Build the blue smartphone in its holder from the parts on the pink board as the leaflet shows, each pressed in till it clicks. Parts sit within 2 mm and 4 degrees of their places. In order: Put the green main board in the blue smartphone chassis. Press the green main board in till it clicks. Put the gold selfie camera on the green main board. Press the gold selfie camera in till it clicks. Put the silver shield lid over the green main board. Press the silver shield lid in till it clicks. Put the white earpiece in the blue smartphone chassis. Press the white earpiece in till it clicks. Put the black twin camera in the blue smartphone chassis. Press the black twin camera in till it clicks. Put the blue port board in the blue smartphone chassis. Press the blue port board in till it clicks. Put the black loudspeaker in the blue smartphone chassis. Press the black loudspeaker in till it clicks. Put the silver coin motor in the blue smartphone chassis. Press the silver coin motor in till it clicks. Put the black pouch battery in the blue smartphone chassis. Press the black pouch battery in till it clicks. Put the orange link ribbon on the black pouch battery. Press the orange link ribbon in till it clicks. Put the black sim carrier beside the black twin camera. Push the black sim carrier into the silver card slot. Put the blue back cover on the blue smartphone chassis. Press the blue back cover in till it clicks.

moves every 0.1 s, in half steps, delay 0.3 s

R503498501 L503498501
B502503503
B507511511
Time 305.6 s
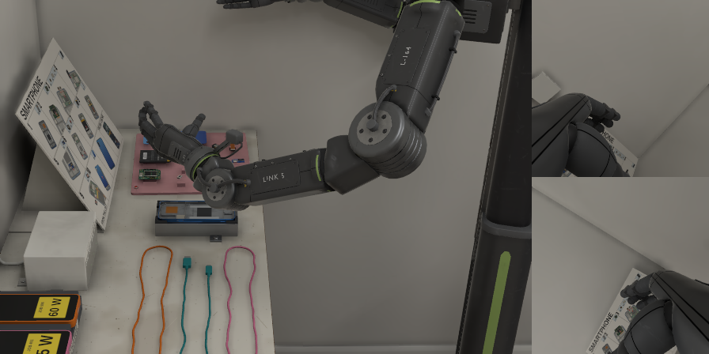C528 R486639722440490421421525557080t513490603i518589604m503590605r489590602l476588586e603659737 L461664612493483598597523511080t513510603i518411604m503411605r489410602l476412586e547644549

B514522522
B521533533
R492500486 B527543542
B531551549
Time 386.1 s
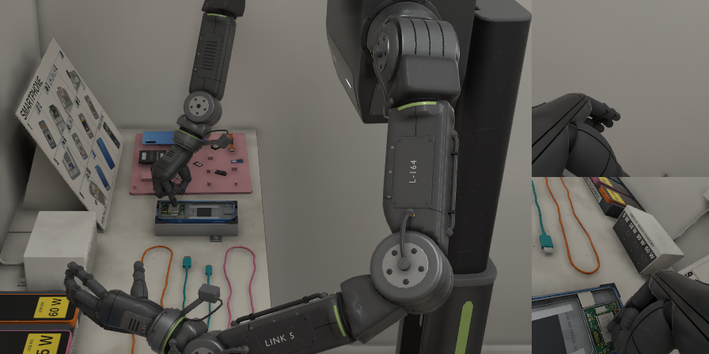C528 R456729646506600494425500434000t518537568i515539604m505536563r491534556l481532550e488623700 L446679512458483589586523546080t513510603i518411604m503411605r489410602l476412586e549659485

R502484502
R502480502
Ri500499500
hold
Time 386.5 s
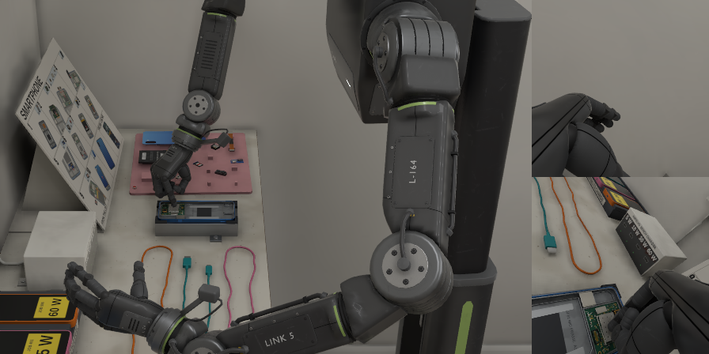C528 R456729646506600494425500434000t518537568i514541605m505536563r491534556l481532550e488622701 L445679512458483589586523546080t513510603i518411604m503411605r489410602l476412586e549659485

R502496500
hold
hold
R502506498
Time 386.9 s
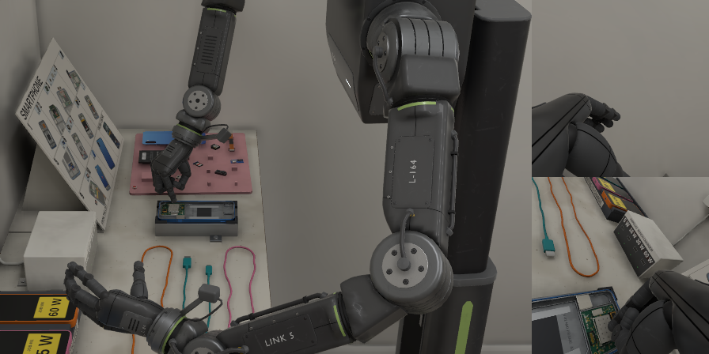C528 R457727646506600494425500434000t518537568i514540605m505536563r491534556l481532550e488621701 L446679512458483589586523546080t513510603i518411604m503411605r489410602l476412586e549659485

R502512498
R502516498
R500514500
R500510500
R500506502500498500500
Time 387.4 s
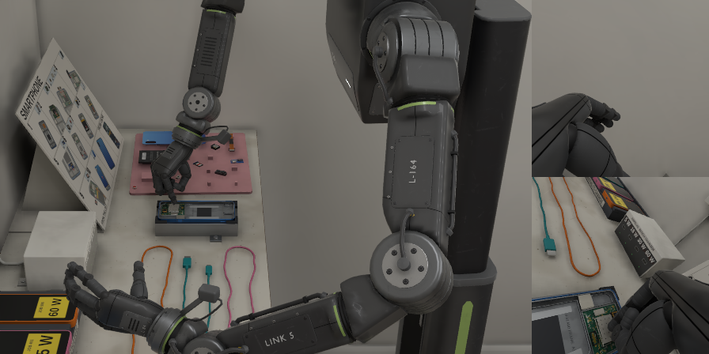C528 R457728646506600494425500434000t518537568i514540605m505536563r491534556l481532550e488622701 L446679512458483589586523546080t513510603i518411604m503411605r489410602l476412586e549659485

R502502502500492500500
R502502502500484500500
hold
hold
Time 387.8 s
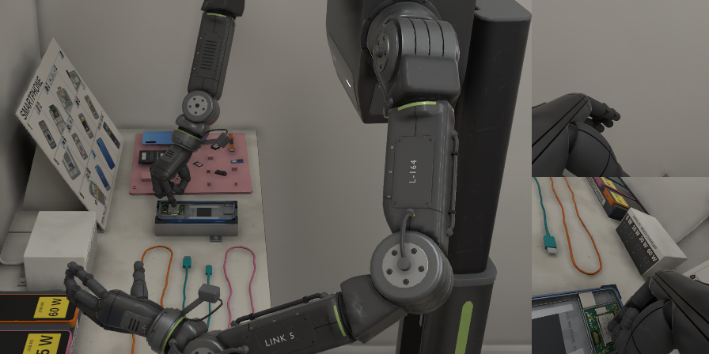C528 R456729645506600494426500433000t518537568i515539604m505536563r491534556l481532550e488623700 L446679512458483589586523546080t513510603i518411604m503411605r489410602l476412586e549659485

R502500502500496500500
R502496502
R502488502i500501501
R502480500
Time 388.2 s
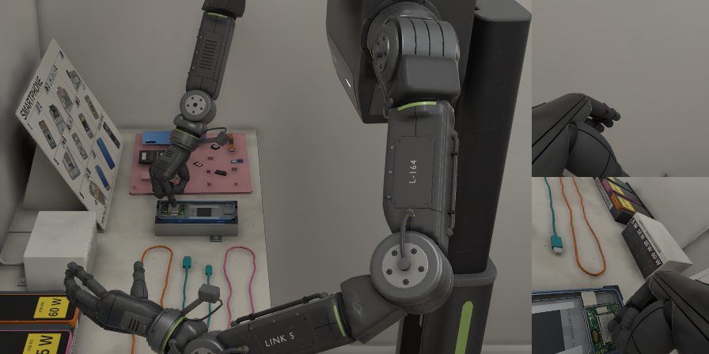C528 R456729645506600494430500428000t518537568i515540604m505536563r491534556l481532550e489624701 L446679512458483589586523546080t513510603i518411604m503411605r489410602l476412586e549659485

R502480500
hold
hold
hold
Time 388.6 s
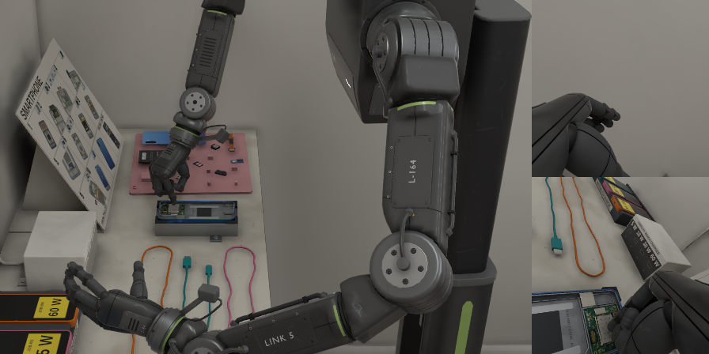C528 R456727646506600494431500428000t518537568i515539604m505536563r491534556l481532550e488621701 L445679512458483589586523546080t513510603i518411604m503411605r489410602l476412586e549659485

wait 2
Rt500500506i499508502
Rt498493524i497524504
Rt496473536i498540502
Rt496457528i499541498l501500500
Rt497462511i500527495
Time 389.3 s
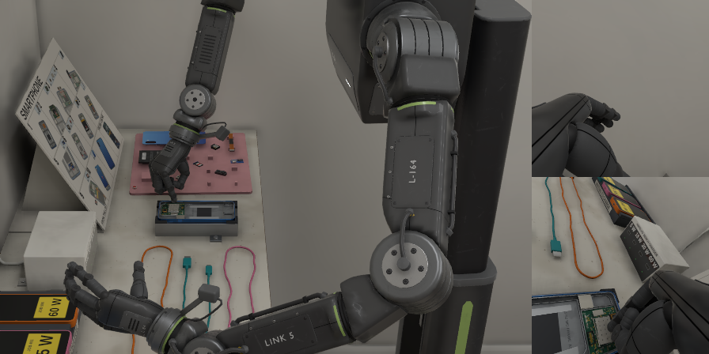C528 R456727646506600494431500428000t517537577i514547607m505536563r491534556l481532550e488621701 L446679512458483589586523546080t513510603i518411604m503411605r489410602l476412586e549659485

Rt498477499
Rt499490498
hold
hold
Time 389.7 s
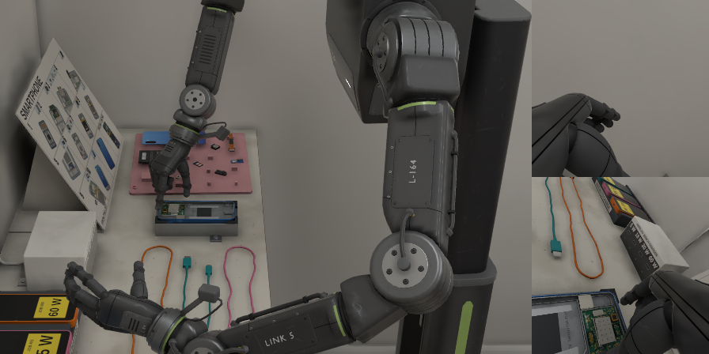C528 R456727646506600494431500428054t513494604i512585605m505536563r491534556l482532550e488621701 L446679512458483589586523546080t513510603i518411604m503411605r489410602l476412586e549659485

hold
Ri500499500
R502500502t500506501i500495498
R502502502t500509500i500490491
Rt500512495i500490489
Rt500513488i500491488
Rt500511488i501490494
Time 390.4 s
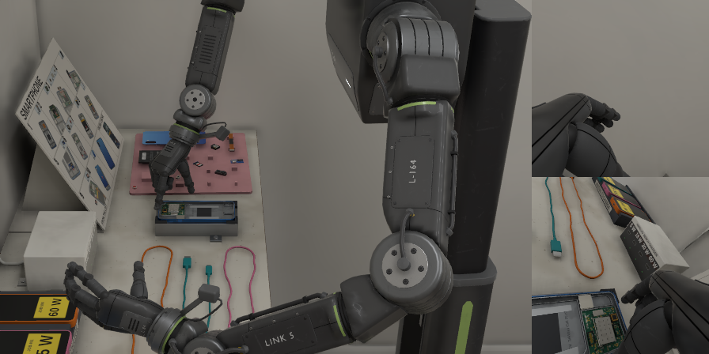C528 R456727646506600494431500428049t512495604i512577603m505536563r491534556l482532550e488621702 L446679512458483589586523546080t513510603i518411604m503411605r489410602l476412586e549659485

Rt501511492i501490497
Rt501510496
Rt501509499i501494500
Rt500503500
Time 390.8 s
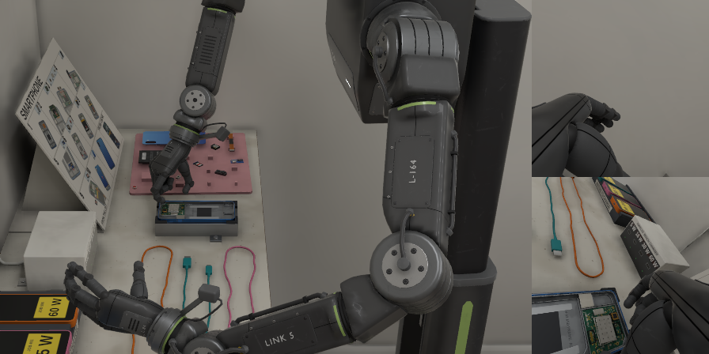C528 R456727646506600494431500428027t513511592i513564592m505536563r491534556l482532550e488621702 L446679512458483589586523546080t513510603i518411604m503411605r489410602l476412586e549659485

Rt500501500i500498500
hold
R502498500500502500500t500502500
R502498500498510498500t500501499i500497499m500500499r500500499l500500499
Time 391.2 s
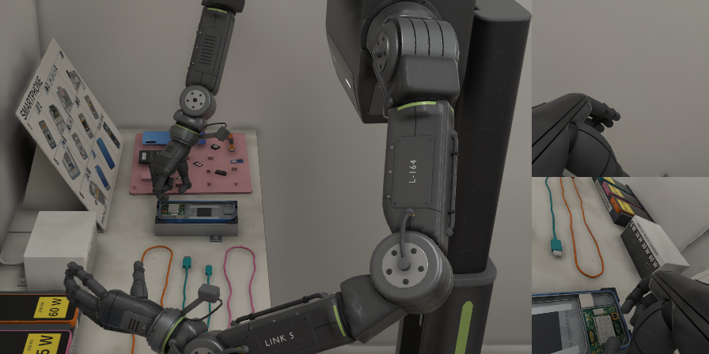C528 R456727646506600494431500428017t514518591i514558592m505536563r491534556l482532550e488621702 L446679512458483589586523546080t513510603i518411604m503411605r489410602l476412586e549659485

R502498498496520498500t500502500i500500499m500501500
R502500498494532498500i500501500m500501500e504506502
R502500498494538498500m500500501l501500500
R502500498492544496500r500500501
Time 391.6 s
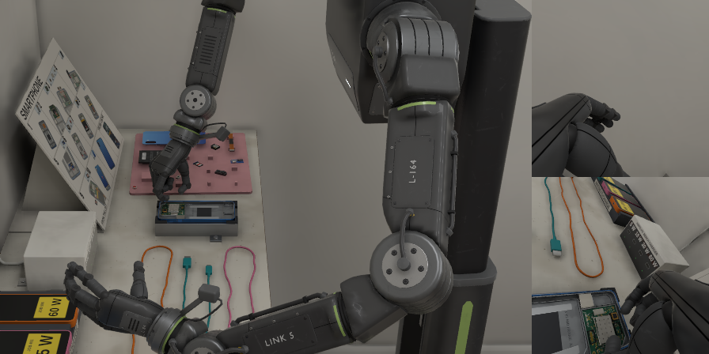C528 R456727646507600493428500431014t514519590i514557591m505537562r491534555l482532550e488621702 L446679512458483589586523546080t513510603i518411604m503411605r489410602l476412586e549659485

R504498498492544496500
R502498498492546498500
R502498498492546500500m500500499
R504500498492546500500
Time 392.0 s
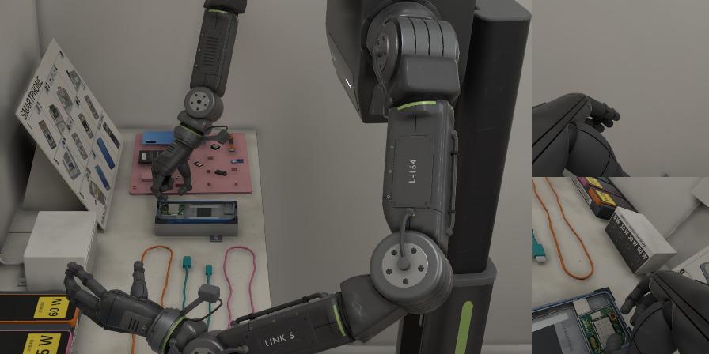C528 R456727645506599487414499449014t514520591i514559592m505537563r491534556l482532550e489622702 L446679512458483589586523546080t513510603i518411604m503411605r489410602l476412586e549659485

R504500498492544500500
R504502496492544500500e516528505
R502504496492544500500
R504514498492542502500
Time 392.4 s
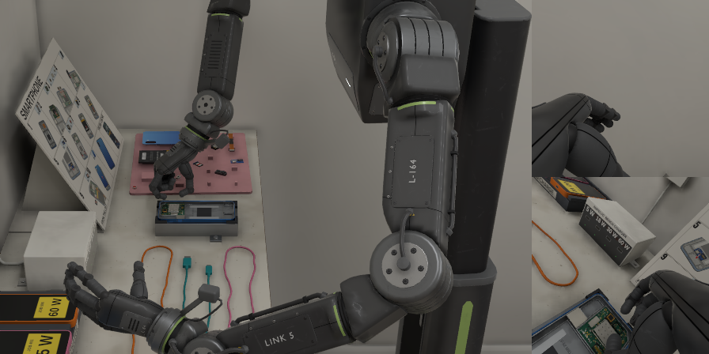C528 R457727644503598481404498473014t514520591i514559592m505537562r492534556l482532550e490625702 L446679512458483589586523546080t513510603i518411604m503411605r489410602l476412586e549659485

R504522498492536502500
R504528498494524502500
R502526498
R502518500
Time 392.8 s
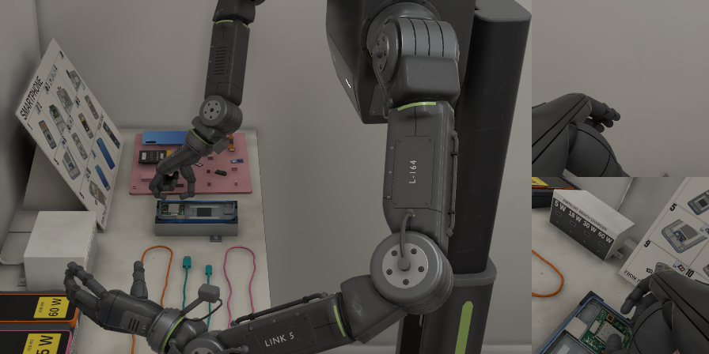C528 R457729644497597477400496496014t514520591i514559592m505537562r492534556l482532550e492630702 L446679512458483589586523546080t513510603i518411604m503411605r489410602l476412586e549660485

hold
hold
hold
hold
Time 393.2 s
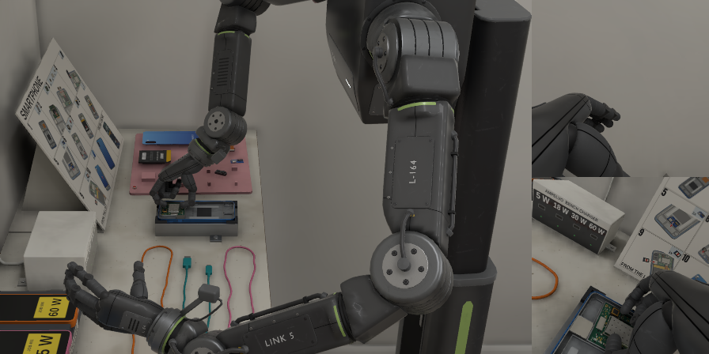C528 R457732643496597476400496502014t514520591i514559592m505537562r491534556l482532550e492633700 L445679512458483589586522546080t513510603i518411604m503411605r489410602l476412586e549660485

R500502500
Rt501503500i500497500
R500502500t501505500i501495500
Ri501495500
Rt500502500i500495500
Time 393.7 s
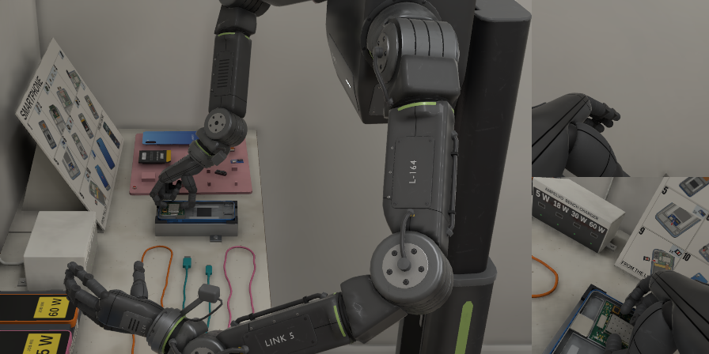C528 R456733644496597476400496502013t514521591i514558592m505537562r492534556l482532550e492633700 L446679512458483589586523546080t513510603i518411604m503411605r489410602l476412586e549660485

R500500500t500498499i500495500
Ri501495500
Rt500501499i500499499r500500499
Rt500504499i500499499m500500498r500500498l500501499
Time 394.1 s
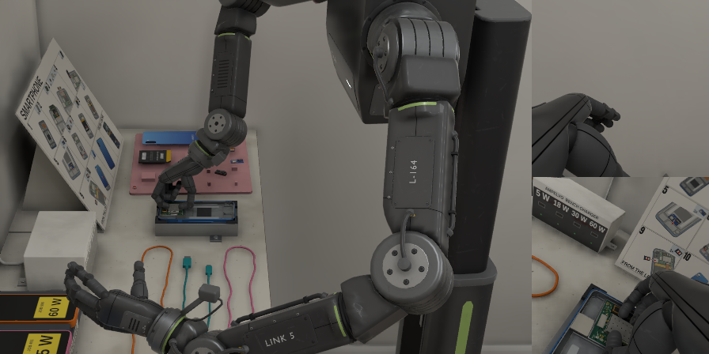C528 R456733644496597476400496502008t514523591i515552592m505537562r492534556l482532550e492633700 L446679512458483589586523546080t513510603i518411604m503411605r489410602l476412586e549660485

Ri500499499m500500497r500500497l500500498
Rl500500498
Ri501497498m500500498r500500498l500500498
Rm500500498r500501498
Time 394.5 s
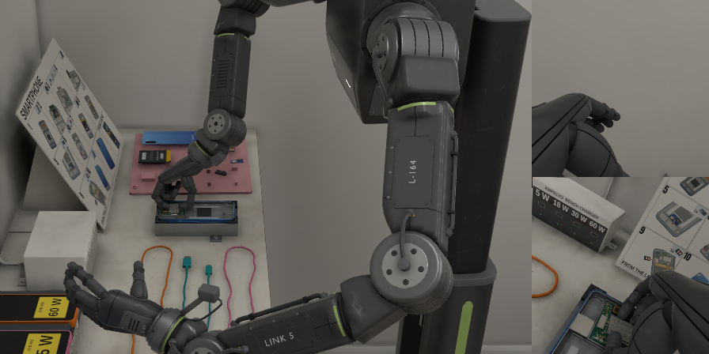C528 R456733643496597476400496502008t514523591i515552592m505537560r492534553l482533548e492633700 L446679512458483589586523546080t513510603i518411604m503411605r489410602l476412586e549660485

hold
hold
R500496500
R500494500
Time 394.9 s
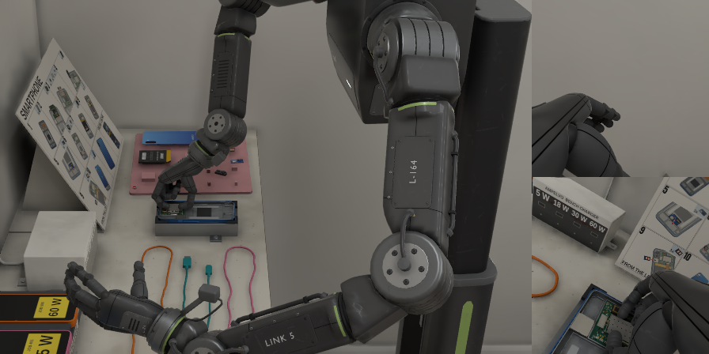C528 R456733644496597476400496502008t514523591i515552592m505537558r492534551l482533547e492633700 L446679512458483589586523546080t513510603i518411604m503411605r489410602l476412586e549660485

R500490500
R502488500
Rt501502499i500498500l500501499
hold
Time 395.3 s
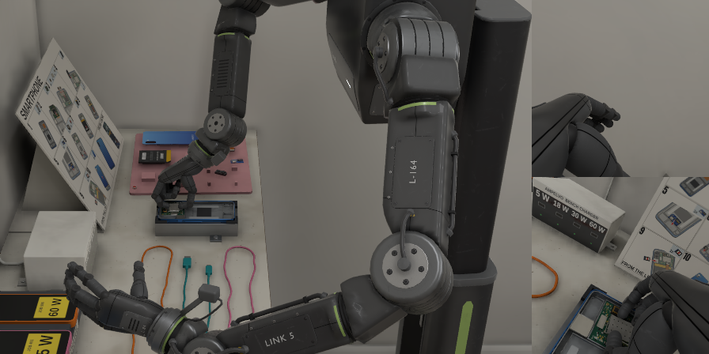C528 R456732643496597476400496502006t514525590i516550591m505537557r492534551l482533547e492633700 L445679512458483589586523546080t513510603i518411604m503411605r489410602l476412586e549660485

Rt500504501i500497501m500500505r500499504l500499504
Ri500496501
Rt500504501i500496501
Rt500504500i500496500
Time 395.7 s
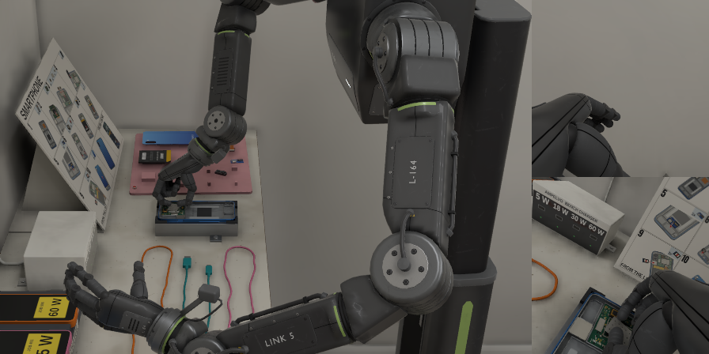C528 R456731643496597476400496502001t515528590i516547591m505536560r492534553l482533548e492632701 L446679512458483589586523546080t513510603i518411604m503411605r489410602l476412586e549660485

R502498500500502500500t500497500i499507500
R502498500500512500500t499490500i498514499
R506502494498520500500t499490501e477502479
R506504496498526500500i499507500e427478437
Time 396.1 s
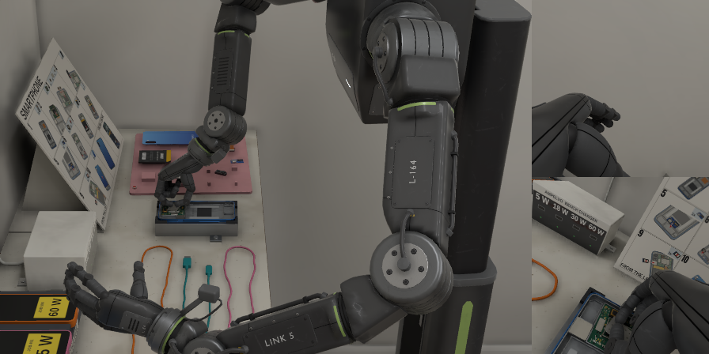C528 R456731643496597476400496502001t515529591i515548592m505537562r492534555l482532550e492632701 L446679512458483589586523546080t513510603i518411604m503411605r489410602l476412586e549660485

R502500504500522502500t500498500e419464432
R496498510e450476458
R497498512502508502500e490494490
Re506506506
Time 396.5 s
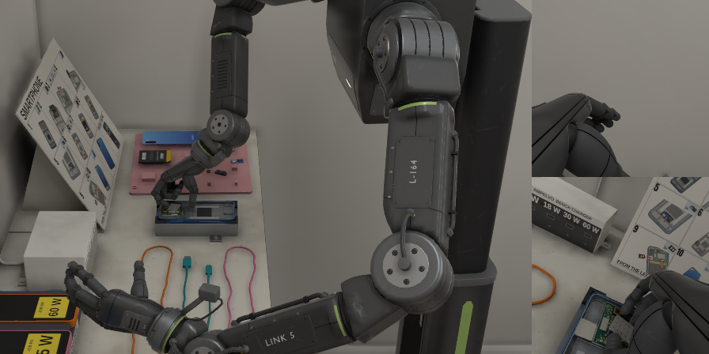C528 R457732643492597475401496515014t514521591i514558592m505537562r492534555l482532550e484630694 L446679512457483589586522546080t513510603i518411604m503411605r489410602l476412586e549660485

hold
hold
hold
hold
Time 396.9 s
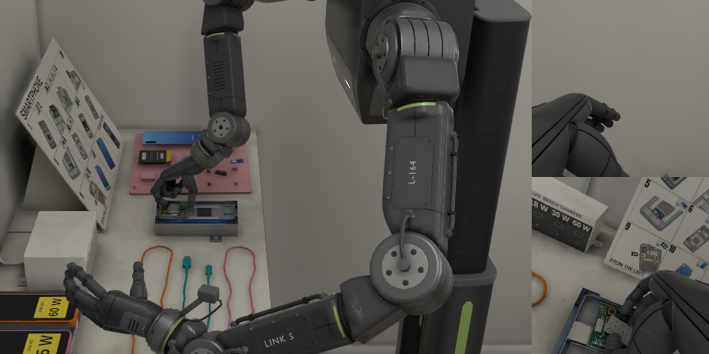C528 R457732644491597476402495517014t514521591i514558592m505537562r492534555l482532550e483630694 L446679512458483589586523546080t513510603i518411604m503411605r489410602l476412586e549660485

hold
R502500500500502502500e508506506
R502500502e517512511
Re517512511
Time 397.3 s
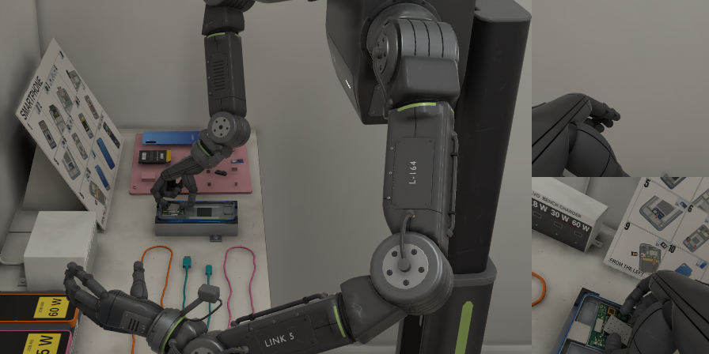C528 R456732644491597476402495517014t514521591i514558592m505537562r492534555l482532550e483630694 L445679512458483589586522546080t513510603i518411604m503411605r489410602l476412586e549660485

hold
hold
hold
hold
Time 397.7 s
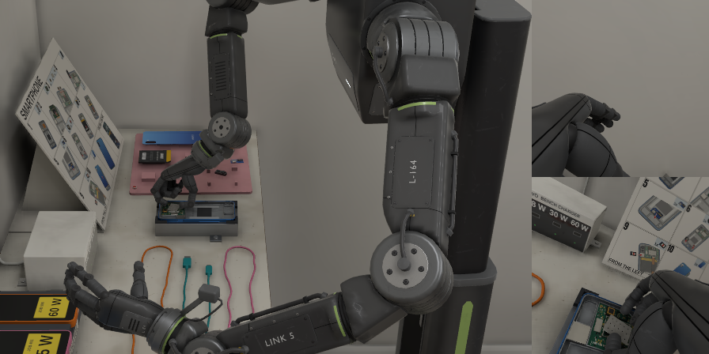C528 R456732644490597476402495518014t514521591i514558592m505537562r492534555l482532550e486631695 L446679512458483589586523546080t513510603i518411604m503411605r489410602l476412586e549659485

hold
hold
hold
R502498500500502500500e506506504
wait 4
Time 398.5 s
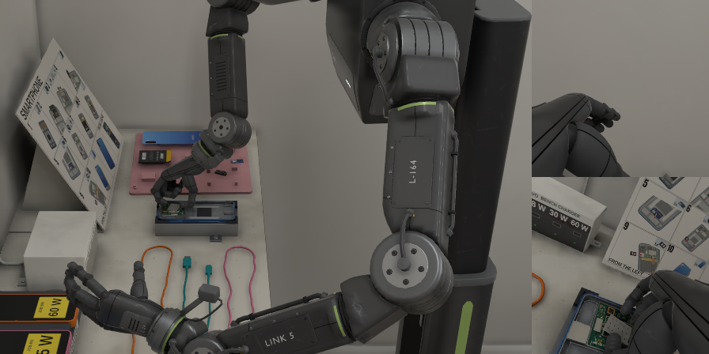C528 R456732644490597476402495519014t514521591i514558592m505537562r492534555l482532550e486632696 L446679512458483589586523546080t513510603i518411604m503411605r489410602l476412586e549660485

Re492496492
Re479488483
Re473484477
Re467482472
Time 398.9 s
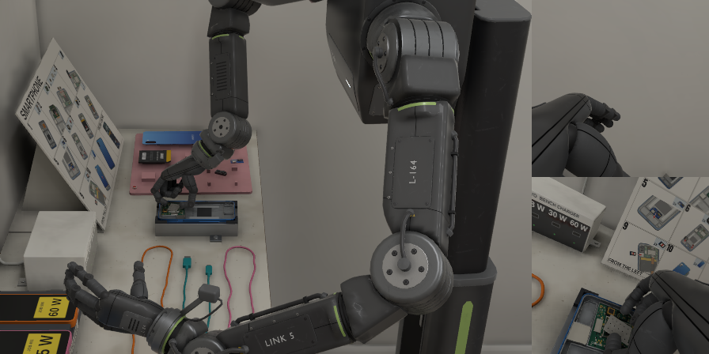C528 R456732644490597476402495519014t514521591i514558592m505537562r492534555l482532550e487632696 L446679512458483589586523546080t513510603i518411604m503411605r489410602l476412586e549660485

R502486502500498500500
R502468504500496500500
R502456502500488500500
R500456502502476500500e520464535
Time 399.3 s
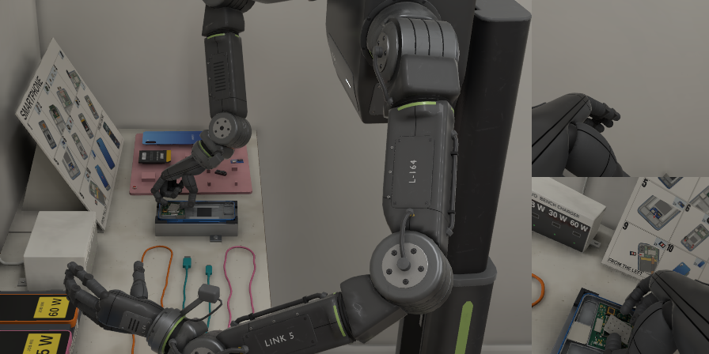C528 R456731644490597476402495518014t514521591i514558592m505537562r492534555l482532550e482629692 L445679512458483589586522546080t513510603i518411604m503411605r489410602l476412586e549660485

R500468500502462498500e530472541
R500480500502450498500e540482546
R498488502502440498500e540486542
R498494502502434498500e532488533
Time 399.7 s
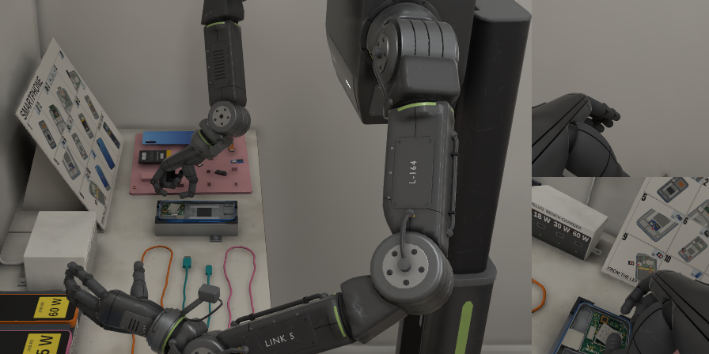C528 R456725644493597476400495508014t514521591i514558592m505537562r492534555l482532550e484624697 L446679512458483589586523546080t513510603i518411604m503411605r489410602l476412586e549659485

R498496502504430500500
R500498502504430500500
R500498502504430500500
R500498500504430500500
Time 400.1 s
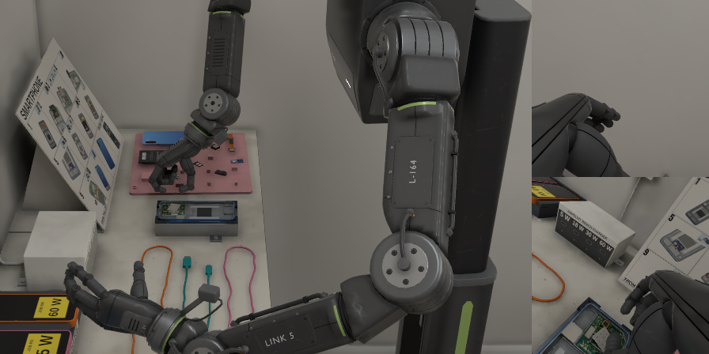C528 R456724644504597477405496468014t514521591i514558592m505537562r492534555l482532550e490621703 L446679512458483589586523546080t513510603i518411604m503411605r489410602l476412586e549660485

R502500500504430500500
R502500502504430500500
R502500506504432500500
R500498508504436502500e524540505
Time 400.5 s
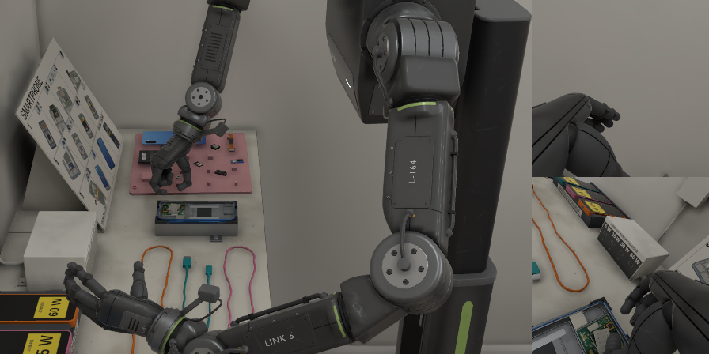C528 R456724644511598482422497438014t514521591i514558592m505537562r492534555l482532550e492622704 L445679512458483589586522546080t513510603i518411604m503411605r489410602l476412586e549659485

R500496504504442502500
R500496500502448502500
R502498498502456502500
R502500498502462502500
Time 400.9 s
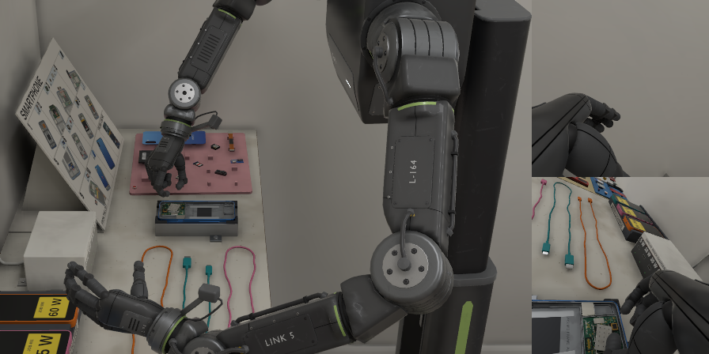C528 R456724645516598490453499412014t514521591i514558592m505537562r492534555l482532550e497628706 L446679512458483589586523546080t513510603i518411604m503411605r489410602l476412586e549660485

R502500500502470500500
R502498500500478500500
R502498500500486500500
hold
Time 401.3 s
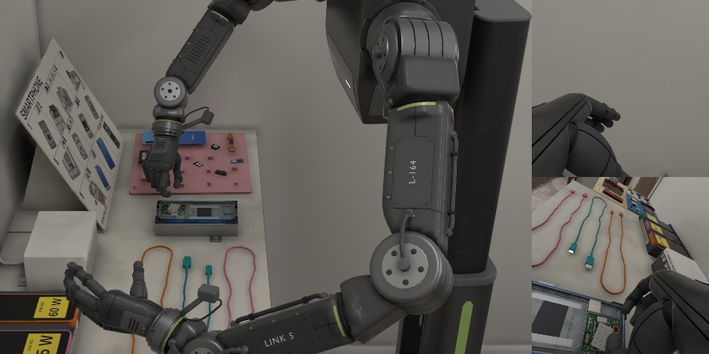C528 R456724645517598495473500404014t514521591i514558592m505537562r492534555l482532550e495630704 L445679512458483589586523546080t513510603i518411604m503411605r489410602l476412586e549660485

hold
hold
Ri500500501
Rt500497504i499505506
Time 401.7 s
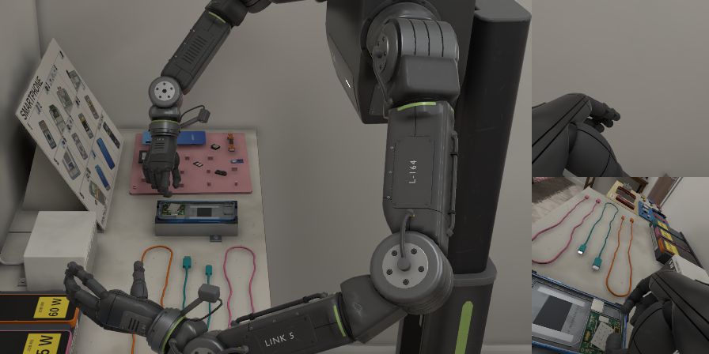C528 R456724645517598496477500403014t514521591i514558592m505537562r492534555l482532550e495631703 L446679512458483589586523546080t513510603i518411604m503411605r489410602l476412586e549660485

Rt500487511i498515512
Rt500476513i499525511
Rt501473507i500521505
Rt499482501i501514499
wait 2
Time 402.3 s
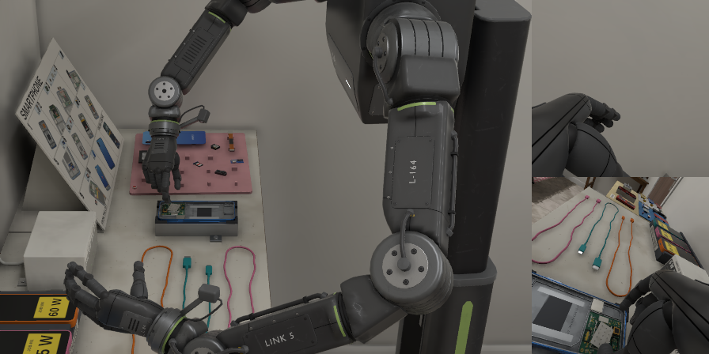C528 R456724645517598496477500403043t514503604i512580605m505537562r492534555l482532550e495631703 L446679512458483589586523546080t513510603i518411604m503411605r489410602l476412586e549660485

Rt499499500i500501500
hold
hold
hold
R502500500t500501501i500494502
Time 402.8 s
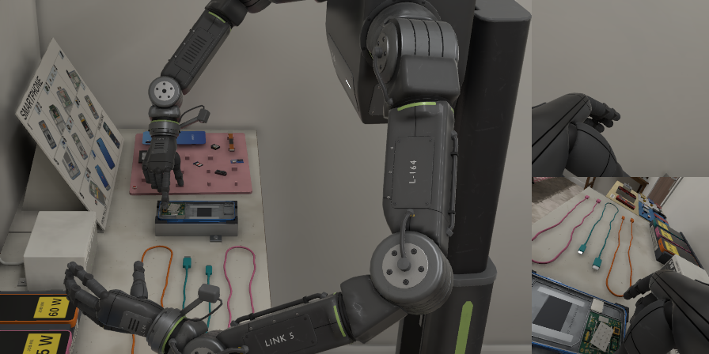C528 R456724645517598496477500403061t512490603i513589604m505537562r492534555l482532550e495631703 L446679512458483589586523546080t513510603i518411604m503411605r489410602l476412586e549660485

R504502500t500507501i500487502
Rt500511501i500484501
R502502502t500514501i500488500
R502502502t500512500i500490500
Rt500512500i500488500
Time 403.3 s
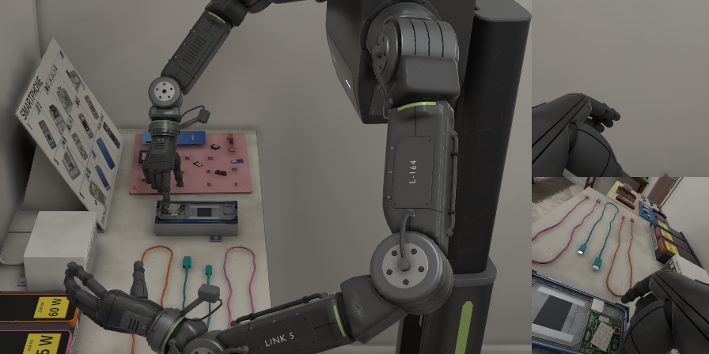C528 R456724645517598496477500403044t513499605i513574606m505537562r492534555l482532550e495631703 L446679512458483589586523546080t513510603i518411604m503411605r489410602l476412586e549660485

R502502500t500512500i500488500
Rt500510500i500488500
R502502500t500509500i500494500
R502502500t500509500i500494500
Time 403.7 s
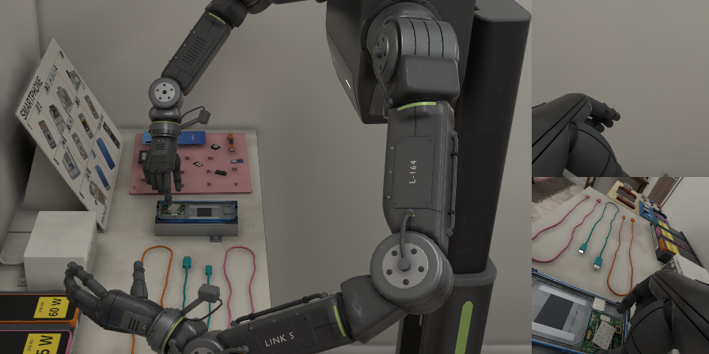C528 R456724645517598496477500403025t513512605i513562606m505537562r492534555l482532550e495631703 L446679512458483589586523546080t513510603i518411604m503411605r489410602l476412586e549660485

R502502500t500505500i500497500
R502502500t500503499i500492498m500500499r500500499l501501499
R502502500t500502500i500498500m499500500r500500501l501500500
R502502502t500501500i500499500m499500500
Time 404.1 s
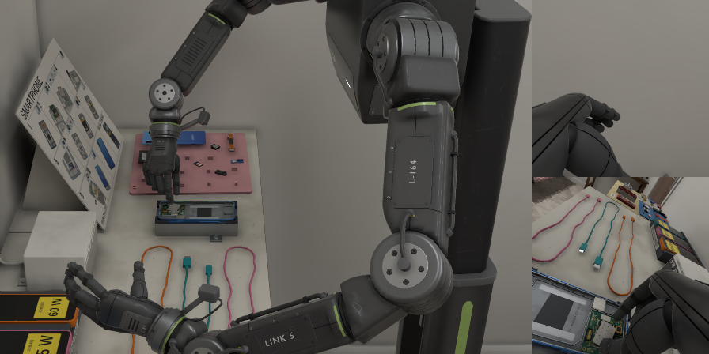C528 R456725645517598496477500403010t513522605i513553606m505537562r492534555l482532550e495632703 L446679512458483589586523546080t513510603i518411604m503411605r489410602l476412586e549660485

R502502502502498500500t500504499i500497499m500500499r500500499l500500499
R502502502t500502500i500501500m501500500r500501500l500501500
R502504500t500502500i500499500
R502504500500500500500t500503499i500498499m500500499r500500499l500500499
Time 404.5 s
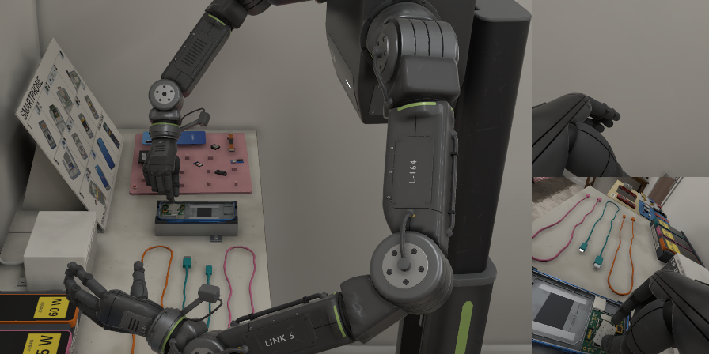C528 R456725645517598496477500403006t513524604i513550605m505537562r492533555l482533550e494632703 L446679512458483589586523546080t513510603i518411604m503411605r489410602l476412586e549660485

R502504500m500500497r500500497l500500498
R502504500t500500501i500502501m500500501r500499500l500499500
R502506500r500500502l500500501
Rt500499501r500500502
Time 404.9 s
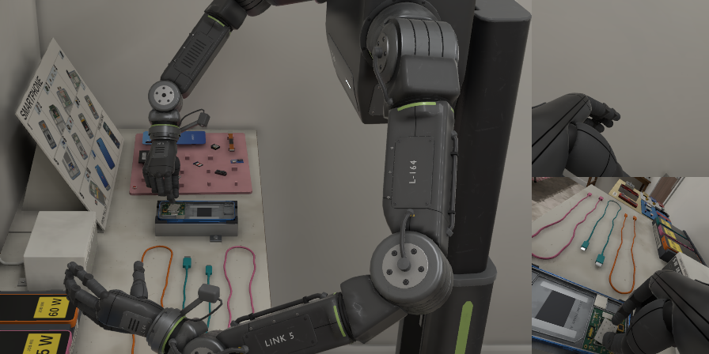C528 R456726645517598497478500403001t513528603i514548604m505537560r492534554l482533549e494632703 L446679512458483589586523546080t513510603i518411604m503411605r489410602l476412586e549660485

R502506500
hold
R502506500
hold
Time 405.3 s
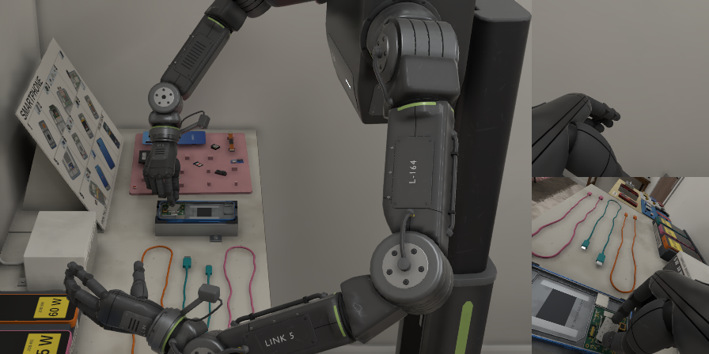C528 R456727645517598496478500403004t513527605i513551606m506537562r492534556l482533550e494633702 L446679512458483589586523546080t513510603i518411604m503411605r489410602l476412586e549660485

R502504500
R502504500
hold
hold
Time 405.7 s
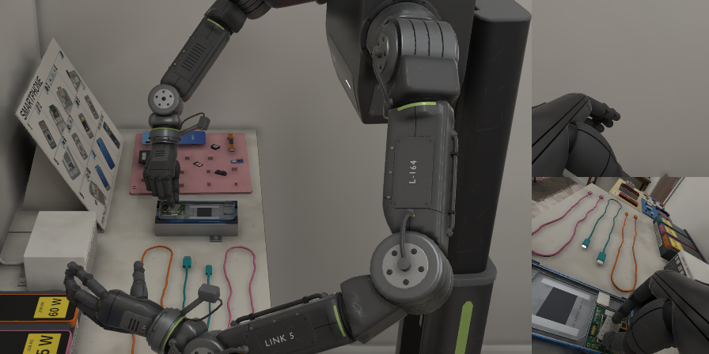C528 R456728645517598496478500403004t513527605i513551606m506537562r492534556l482533550e494634702 L446679512458483589586523546080t513510603i518411604m503411605r489410602l476412586e549660485

hold
R500500500496504502500
R498500500494506502500
R500502500
R500502500
